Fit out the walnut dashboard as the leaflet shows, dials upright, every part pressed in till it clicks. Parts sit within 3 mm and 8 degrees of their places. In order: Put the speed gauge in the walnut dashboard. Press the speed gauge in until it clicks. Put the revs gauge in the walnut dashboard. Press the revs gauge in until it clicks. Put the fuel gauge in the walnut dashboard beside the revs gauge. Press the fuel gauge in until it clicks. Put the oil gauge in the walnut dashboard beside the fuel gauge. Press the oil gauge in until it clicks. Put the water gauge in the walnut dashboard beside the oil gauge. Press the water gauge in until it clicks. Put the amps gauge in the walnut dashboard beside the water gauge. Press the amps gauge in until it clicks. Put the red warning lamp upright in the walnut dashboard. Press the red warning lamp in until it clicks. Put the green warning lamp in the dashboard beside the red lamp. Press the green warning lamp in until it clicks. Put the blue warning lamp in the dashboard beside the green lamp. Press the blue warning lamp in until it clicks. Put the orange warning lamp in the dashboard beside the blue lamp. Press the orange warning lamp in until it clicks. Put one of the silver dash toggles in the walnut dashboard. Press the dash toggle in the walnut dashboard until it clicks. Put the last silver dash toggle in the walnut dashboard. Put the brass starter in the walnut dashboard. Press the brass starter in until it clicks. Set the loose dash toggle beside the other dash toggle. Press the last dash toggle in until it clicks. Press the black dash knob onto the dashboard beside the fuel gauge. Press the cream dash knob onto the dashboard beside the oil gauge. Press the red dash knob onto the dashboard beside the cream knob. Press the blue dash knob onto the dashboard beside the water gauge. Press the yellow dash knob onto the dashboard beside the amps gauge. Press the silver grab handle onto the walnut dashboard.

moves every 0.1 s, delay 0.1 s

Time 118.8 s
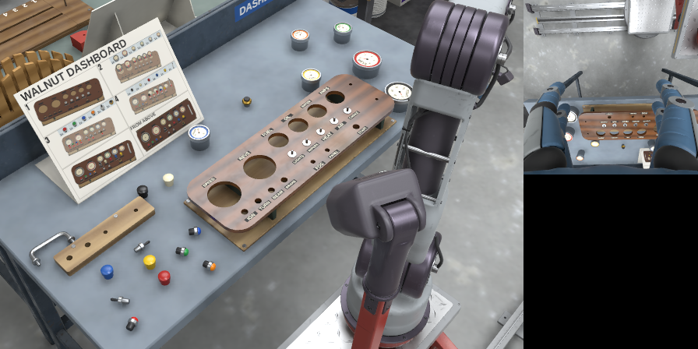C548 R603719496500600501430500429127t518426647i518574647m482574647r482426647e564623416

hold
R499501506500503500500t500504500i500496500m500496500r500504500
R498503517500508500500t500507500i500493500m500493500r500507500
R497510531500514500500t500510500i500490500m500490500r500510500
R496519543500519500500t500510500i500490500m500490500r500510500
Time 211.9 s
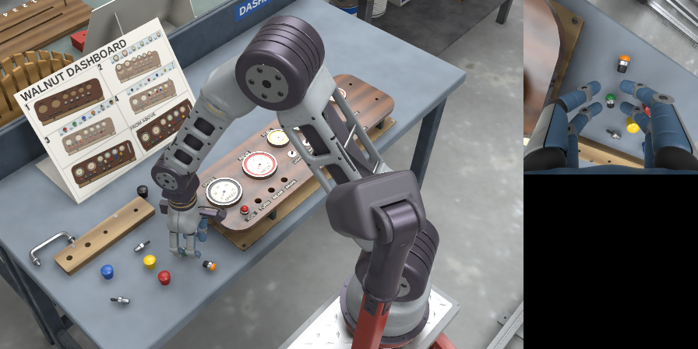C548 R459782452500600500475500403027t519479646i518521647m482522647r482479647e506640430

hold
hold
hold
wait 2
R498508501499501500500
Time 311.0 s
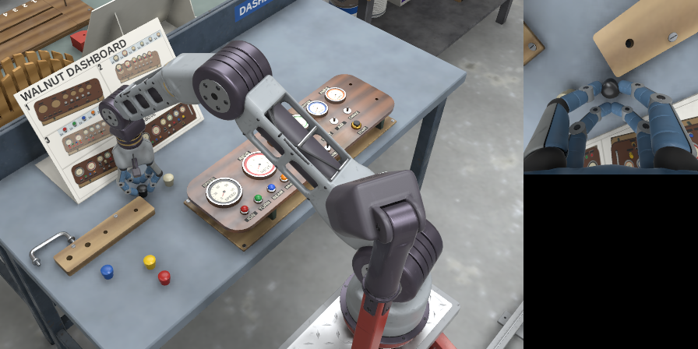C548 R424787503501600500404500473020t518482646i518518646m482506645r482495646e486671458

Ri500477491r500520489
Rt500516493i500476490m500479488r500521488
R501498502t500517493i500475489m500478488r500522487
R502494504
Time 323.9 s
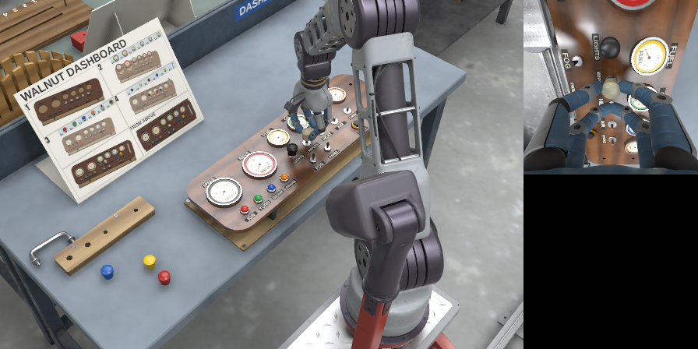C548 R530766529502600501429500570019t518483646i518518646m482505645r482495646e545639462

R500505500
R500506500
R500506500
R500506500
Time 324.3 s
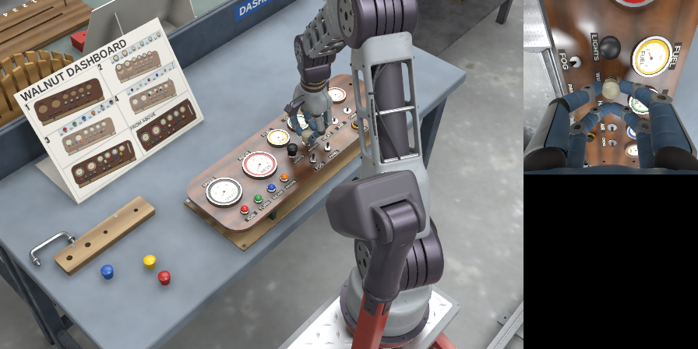C548 R530769529502600501429500570019t518483646i518518646m482505645r482495646e545640463

R500506500
R500507500
R500507500
R500508500
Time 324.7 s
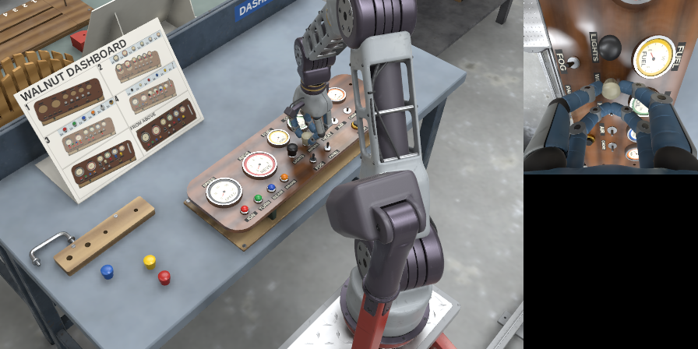C548 R530770529502600501428500570019t518484645i518518646m482505645r482495646e545641464

R500509500
hold
hold
R500504500t500518493i500474489m500476486r500525485
R500500500t500506498i500490497m500491496r500509496
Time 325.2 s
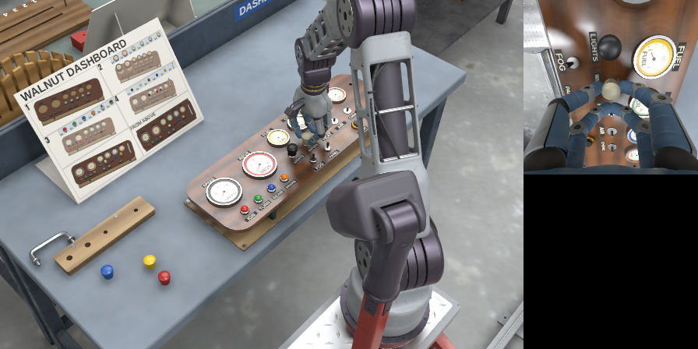C548 R530770529501600501428500570019t518483645i518518646m482505645r482495646e545641464

R500499500t500499500i500499500m500500501r500500501
R500499499i500501500m500501500r500499500
Rt500500499
Rm500500499r500500499
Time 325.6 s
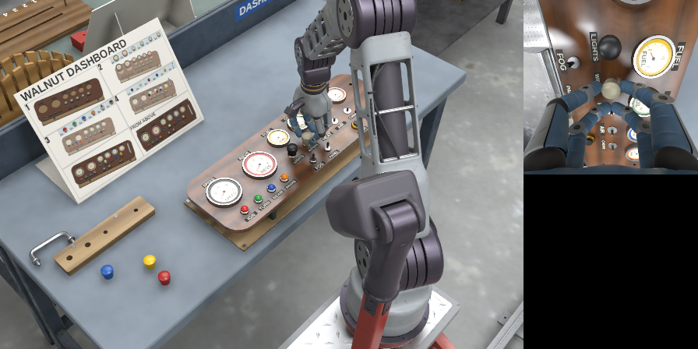C548 R530770529502600501429500570024t518481646i518521646m482507646r482493647e545640464

Rt500498499i500501499m500502499r500498499
Rt500493501i500506500m500508500r500493500
Rt500492501i500507500m500512500r500489500
Rt500495501i500505501m500513501r500487501
Rt500500501i500501501
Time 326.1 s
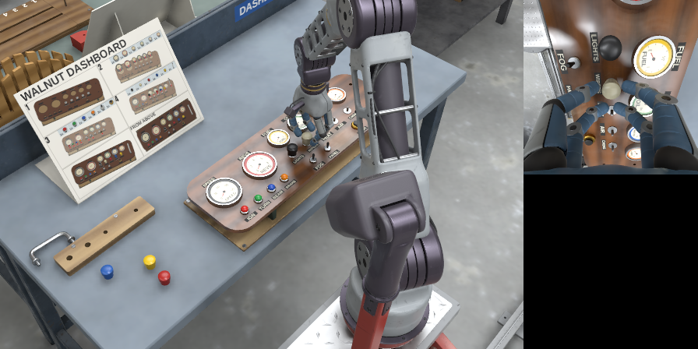C548 R530770529502600501429500570036t518474646i518526646m482515646r482485646e545640464

R498494498t500497500i500503500m500508500r500491500
R494484494500501500500t500498500i500502500m500506500r500493500
R485479483500504500500i500501500
R473479469500507501500t500501500i500499500
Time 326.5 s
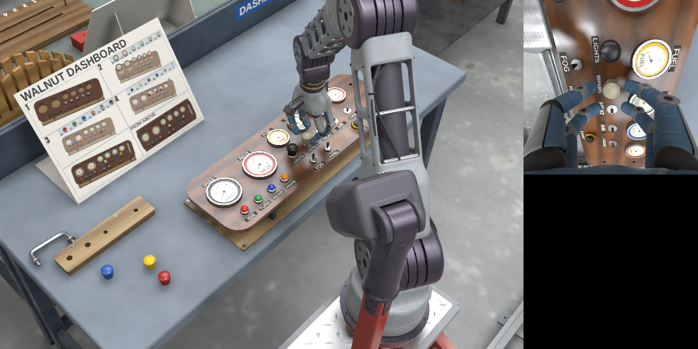C548 R528766527502600502430500571041t518472646i518528647m482525646r482475647e544637458

R465484460500509501500i500498500
R462490455500510500500
R460496454500510500500
R459498453500510501500
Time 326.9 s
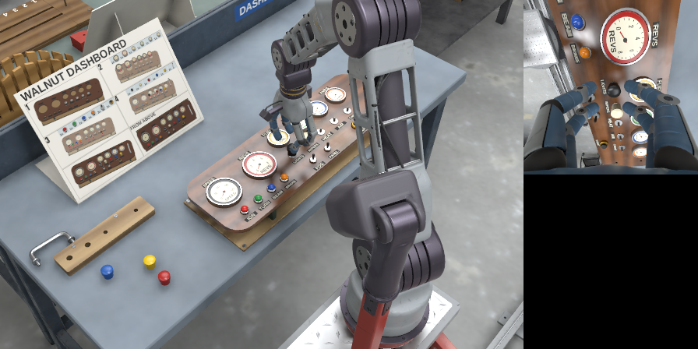C548 R513760509502600502440500580038t518473646i518527647m482526646r482473647e540632445

R459501453499510501500
R460503453499510501500
R460506453499510501500
R460507453500510501500
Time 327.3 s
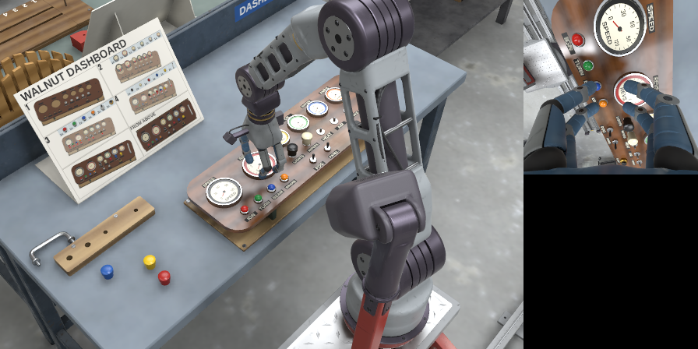C548 R495760489501600502453499588038t518473646i518527647m482526646r482473647e534630436

R459508454500510501500
R459509454499510501500
R460511454499510501500
R460512454499510501500
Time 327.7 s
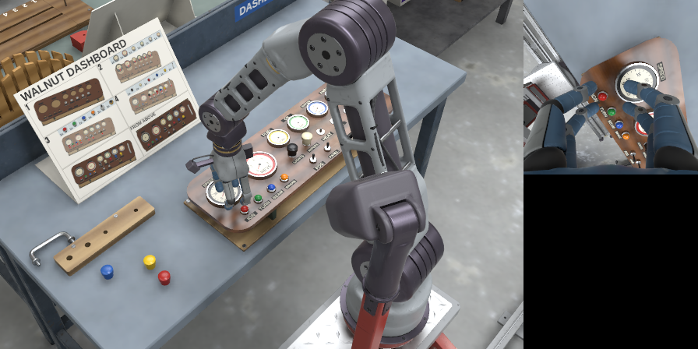C548 R477764468501600501466499594038t518473646i518527647m482526646r482473647e525631430

R459514454499510501500
R459516455499510501500
R461519457499509501500
R464522459499509501500
